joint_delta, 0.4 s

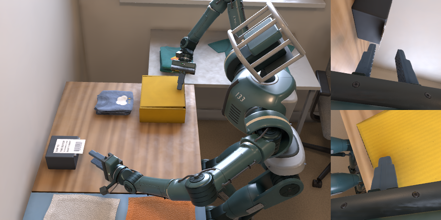R joints -10 138 -29 129 -158 -40 50, 321 -266 109, 19 72 -67, 97 -26 -1, 0. L joints 87 43 -119 82 -88 -28 94, 665 157 88, 78 -62 -6, 8 0 100, 36. Torso joints 259. Base. Camera 432 1168 1220, -3 -75 -66, -100 1 3

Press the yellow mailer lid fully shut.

R485488504497498512492501 B500500500
